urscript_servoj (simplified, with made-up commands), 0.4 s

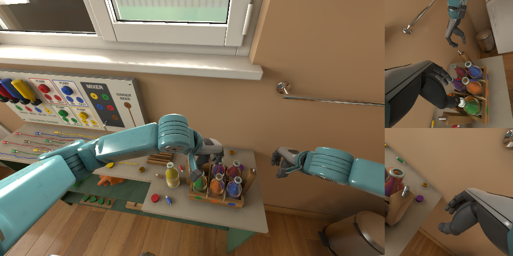R joints 72 63 -91 121 34 -62 73, 459 -262 153, 1 0 -100, 100 0 1, 35, tips 15 22 124, 21 72 125, 4 72 125. L joints 60 25 -67 121 44 -81 35, 398 -5 218, 0 0 -100, -68 74 0, 45, tips 15 -17 124, 21 -77 126, 4 -77 125. Torso joints 379. Base. Camera 127 11 640, 72 10 -69, 14 -99 0
right: servoj([1.2600, 1.1058, -1.5927, 2.1172, 0.5885, -1.0868, 1.2787])
right: rq_move(161)
right: set_thumb([0.015, 0.022, 0.124])
right: set_index([0.021, 0.072, 0.125])
right: set_middle([0.004, 0.072, 0.125])
left: servoj([1.0427, 0.4330, -1.1655, 2.1037, 0.7634, -1.4066, 0.6106])
left: rq_move(136)
left: set_thumb([0.015, -0.017, 0.124])
left: set_index([0.021, -0.077, 0.126])
left: set_middle([0.004, -0.077, 0.125])
set_torso([0.379])
set_base([0.000, 0.000, 0.0000])

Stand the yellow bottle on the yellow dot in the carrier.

right: servoj([1.2602, 1.1057, -1.5926, 2.1174, 0.5886, -1.0876, 1.2787])
right: rq_move(160)
right: set_thumb([0.015, 0.021, 0.124])
right: set_index([0.021, 0.072, 0.126])
left: servoj([1.0111, 0.7321, -1.0370, 2.1873, 0.9604, -1.2989, 0.4275])
left: rq_move(135)
left: set_index([0.021, -0.077, 0.125])
